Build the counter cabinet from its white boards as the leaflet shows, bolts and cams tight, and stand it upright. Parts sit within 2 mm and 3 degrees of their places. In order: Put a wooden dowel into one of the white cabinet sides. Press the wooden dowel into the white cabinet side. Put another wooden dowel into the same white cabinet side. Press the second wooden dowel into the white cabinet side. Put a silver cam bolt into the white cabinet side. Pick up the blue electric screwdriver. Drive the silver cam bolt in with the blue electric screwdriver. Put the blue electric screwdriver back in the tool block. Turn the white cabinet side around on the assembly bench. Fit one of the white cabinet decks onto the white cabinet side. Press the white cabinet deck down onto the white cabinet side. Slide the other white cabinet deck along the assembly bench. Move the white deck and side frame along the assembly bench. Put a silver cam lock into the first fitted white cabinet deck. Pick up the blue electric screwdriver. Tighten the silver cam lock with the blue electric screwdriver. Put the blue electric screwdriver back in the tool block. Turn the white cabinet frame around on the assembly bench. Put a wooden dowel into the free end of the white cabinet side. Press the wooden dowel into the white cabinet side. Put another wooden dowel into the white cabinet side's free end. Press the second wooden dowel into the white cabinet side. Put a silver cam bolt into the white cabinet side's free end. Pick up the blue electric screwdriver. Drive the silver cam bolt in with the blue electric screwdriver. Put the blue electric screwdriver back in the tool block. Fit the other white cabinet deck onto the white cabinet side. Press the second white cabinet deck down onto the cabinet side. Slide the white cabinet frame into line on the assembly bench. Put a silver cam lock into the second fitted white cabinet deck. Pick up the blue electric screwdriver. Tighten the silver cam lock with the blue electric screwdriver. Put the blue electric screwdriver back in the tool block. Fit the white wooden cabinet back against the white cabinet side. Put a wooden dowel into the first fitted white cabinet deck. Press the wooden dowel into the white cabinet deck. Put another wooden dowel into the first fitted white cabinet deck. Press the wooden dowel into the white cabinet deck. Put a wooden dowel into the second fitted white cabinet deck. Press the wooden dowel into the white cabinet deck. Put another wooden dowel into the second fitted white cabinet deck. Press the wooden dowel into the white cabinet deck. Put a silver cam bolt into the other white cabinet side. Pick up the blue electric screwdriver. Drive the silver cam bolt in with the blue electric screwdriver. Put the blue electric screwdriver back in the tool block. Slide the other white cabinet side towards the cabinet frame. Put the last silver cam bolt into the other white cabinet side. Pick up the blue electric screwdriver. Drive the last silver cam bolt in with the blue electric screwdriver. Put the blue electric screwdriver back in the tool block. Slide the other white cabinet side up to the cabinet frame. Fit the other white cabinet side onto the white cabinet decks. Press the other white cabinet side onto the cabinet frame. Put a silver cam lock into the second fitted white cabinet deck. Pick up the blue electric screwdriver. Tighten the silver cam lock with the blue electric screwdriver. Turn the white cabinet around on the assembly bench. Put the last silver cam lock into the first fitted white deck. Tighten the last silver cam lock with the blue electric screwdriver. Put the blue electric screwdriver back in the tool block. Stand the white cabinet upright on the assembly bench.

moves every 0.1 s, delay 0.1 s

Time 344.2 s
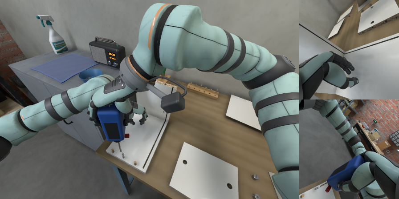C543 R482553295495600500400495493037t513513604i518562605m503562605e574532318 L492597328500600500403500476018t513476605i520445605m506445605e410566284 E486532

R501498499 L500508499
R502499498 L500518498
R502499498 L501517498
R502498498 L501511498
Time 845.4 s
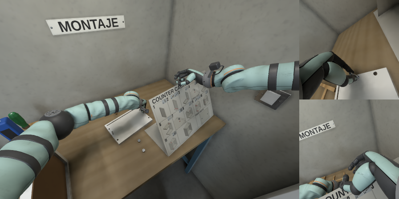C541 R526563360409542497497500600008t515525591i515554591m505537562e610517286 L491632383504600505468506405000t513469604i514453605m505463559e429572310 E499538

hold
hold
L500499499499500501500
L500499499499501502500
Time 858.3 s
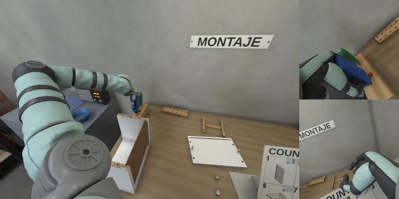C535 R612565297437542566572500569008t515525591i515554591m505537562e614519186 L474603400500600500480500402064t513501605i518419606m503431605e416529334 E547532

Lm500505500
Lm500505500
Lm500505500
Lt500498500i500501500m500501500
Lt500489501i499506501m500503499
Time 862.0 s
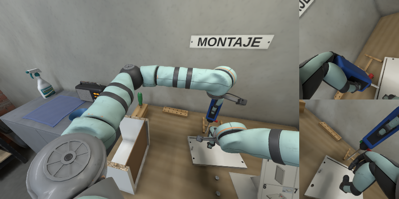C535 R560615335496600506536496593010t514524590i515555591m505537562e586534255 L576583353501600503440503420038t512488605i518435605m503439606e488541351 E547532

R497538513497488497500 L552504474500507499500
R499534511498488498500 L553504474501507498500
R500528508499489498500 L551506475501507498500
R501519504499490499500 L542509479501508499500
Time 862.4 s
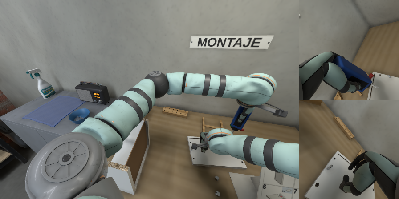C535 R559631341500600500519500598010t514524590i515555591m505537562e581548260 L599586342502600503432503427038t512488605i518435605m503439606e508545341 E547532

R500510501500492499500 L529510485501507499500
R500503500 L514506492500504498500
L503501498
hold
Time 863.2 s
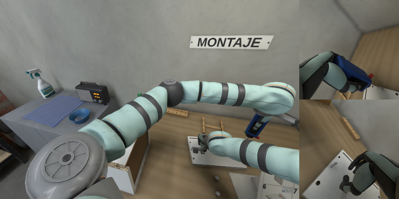C535 R559634342500600500512500599010t514524590i515555591m505537562e581551260 L607590339504600503427505432038t512488605i518435605m503439606e514548337 E547532

R501498496 L499497498
R501498496500499500500
hold
R500498498
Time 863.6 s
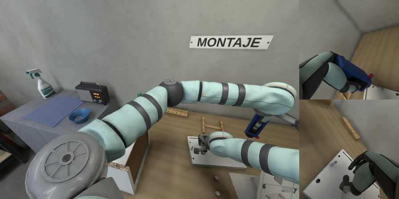C535 R560634341500600500511500599010t514524590i515555591m505537562e582551260 L607590339504600503427505432038t512488605i518435605m503439606e514548337 E547532

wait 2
R499505498 L499498498
R499515499e495513503
R499517499e494514503 L499499498
R499512499
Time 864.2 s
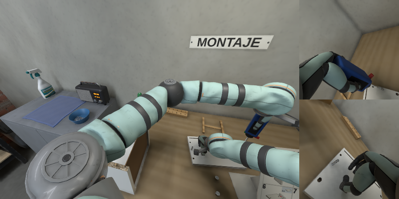C535 R559638341500600500511500599010t514524590i515555591m505537562e580554260 L607590338504600503427505432038t512488605i518435605m503439606e514548337 E547532

R499506498
R499502498 L499498498
hold
hold
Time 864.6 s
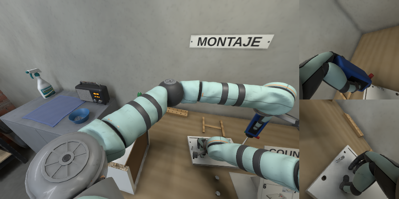C535 R559641341500600500511500599010t514524590i515555591m505537562e580556260 L607590338504600503427505432038t512488605i518435605m503439606e514548337 E547532

hold
Lm501517493
hold
L498497498
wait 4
L499498499
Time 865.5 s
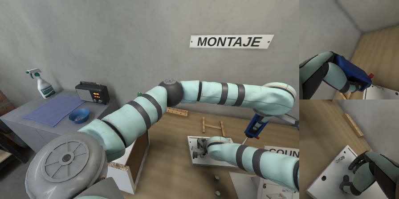C535 R559641341500600500511500599010t514524590i515555591m505537562e580556260 L606590338504600503427505432038t512488605i518435605m503439606e514548337 E547532

L499499498
L499500498
L499500498
L499500499
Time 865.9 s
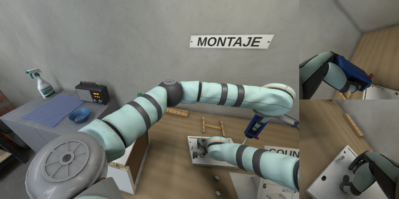C535 R559641341500600500511500599010t514524590i515555591m505537562e580556260 L606591338504600503427505432038t512488605i518435605m503439606e514549337 E547532

hold
L499500498
L499500498
L499501498
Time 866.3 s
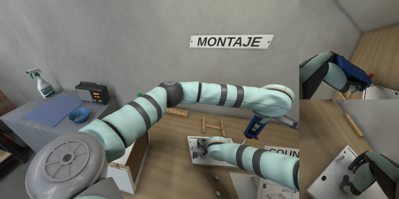C535 R559641341500600500511500599010t514524590i515555591m505537562e580556260 L606591338504600503427505432038t512488605i518435605m503439606e514549337 E547532

L500503499
L500504499
L500506499
L500507499
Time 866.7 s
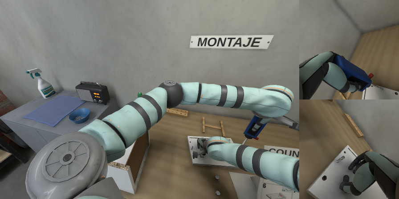C535 R560641341500600500511500599010t514524590i515555591m505537562e580556261 L607592339504600503427505431038t513488605i518435605m503439606e515550337 E547532

L500507499
L500507499
L500508499
hold
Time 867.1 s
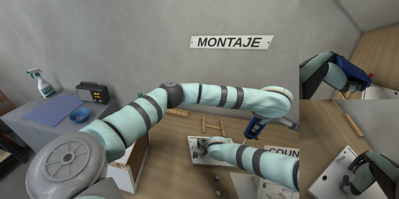C535 R560641342500600500511500599010t514524590i515555591m505537562e581556261 L607593339504600503428505431038t513488605i518435605m503439605e515550337 E547532

R500499500
L500508499
hold
L500508499t501483497i499504499m501511497
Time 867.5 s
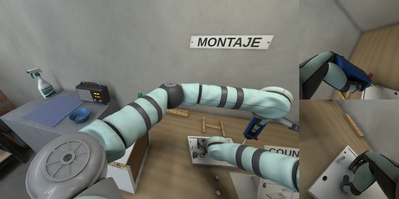C535 R560641342500600500511500599010t514524590i515555591m505537562e580556261 L607593339504600503428505431038t513488605i518435605m503439605e515551337 E547532

hold
L500508499
hold
L500508499
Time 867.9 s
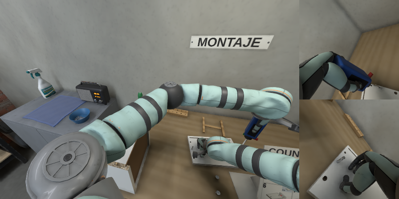C535 R560641342500600500511500599010t514524590i515555591m505537562e581556261 L607593339504600503428505431037t515487605i517436605m503439605e515551337 E547532

hold
L500508499
hold
L501508499
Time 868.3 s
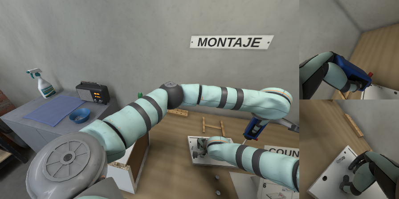C535 R560641342500600500511500599010t514524590i515555591m505537562e581556261 L607594339504600503428505431037t516487604i517436605m503439605e515551337 E547532

L501509499
hold
L500509500
L500509500
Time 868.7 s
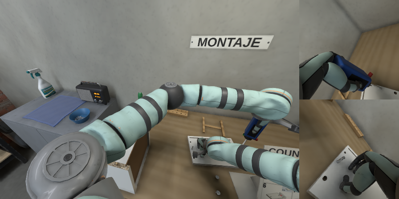C535 R560641342500600500511500599010t514524590i515555591m505537562e581556261 L607594339504600504428505431037t516487604i517436605m503439605e516551337 E547532

hold
L500509499
hold
hold
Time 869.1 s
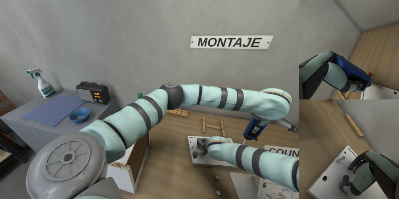C535 R560641342500600500511500599010t514524590i515555591m505537562e581556261 L607594339504600504428505431037t516487604i517436605m503440605e516551337 E547532

hold
hold
hold
hold
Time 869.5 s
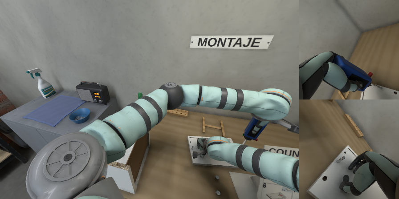C535 R560641342500600500511500599010t514524590i515555591m505537562e581556261 L607594339504600504428505431037t517487604i517436605m503440605e515551337 E547532

hold
hold
hold
L500508499
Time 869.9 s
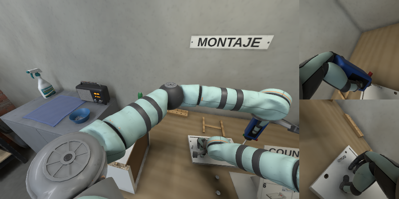C535 R560641342500600500511500599010t514524590i515555591m505537562e581556261 L607594339504600504428505431037t518487604i517436605m503440605e515551337 E547532

hold
hold
hold
hold
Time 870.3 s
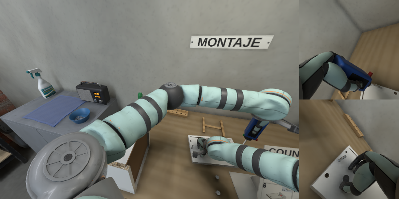C535 R560641342500600500511500599010t514524590i515555591m505537562e581556261 L607594339504600504428505431037t518487604i517436605m503440605e515551337 E547532

hold
hold
hold
hold
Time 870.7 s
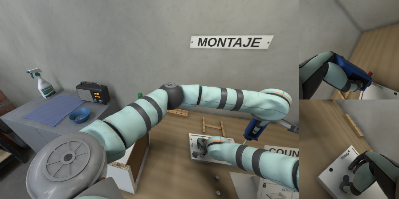C535 R560641342500600500511500599010t514524590i515555591m505537562e581556261 L607594339504600504428505431037t518487604i517436605m503440605e515551337 E547532

hold
hold
hold
hold
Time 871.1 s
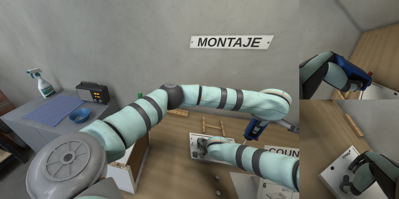C535 R560641342500600500511500599010t514524590i515555591m505537562e581556261 L607594339504600504428505431037t518487604i517436605m503440605e515551337 E547532

hold
hold
hold
hold
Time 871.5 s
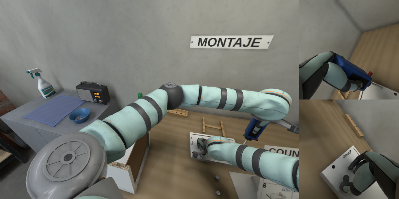C535 R560641342500600500511500599010t514524590i515555591m505537562e581556261 L607594339504600504428505431037t518487604i517436605m503440605e515551337 E547532

hold
hold
hold
hold
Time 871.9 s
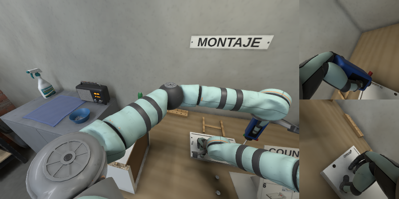C535 R560641342500600500511500599010t514524590i515555591m505537562e581556261 L607594339504600503428505431037t518487604i517436605m503440605e515551337 E547532

hold
R501493499 L500502499
R501487499 L500495499
R500480499 L500484499
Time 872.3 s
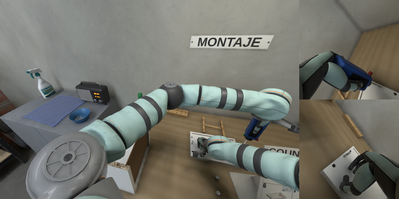C535 R560638341500600500511500599010t514524590i515555591m505537562e581554261 L607594338503600503428505431037t518487604i517436605m503440605e515551337 E547532

R499475498 L497475500
R498473497501500500500 L485471503500498500500e491483507
R499471494502500499500 L471474509500495500500e479483515
R501466486504501499500 L458481516500494500500e466487522
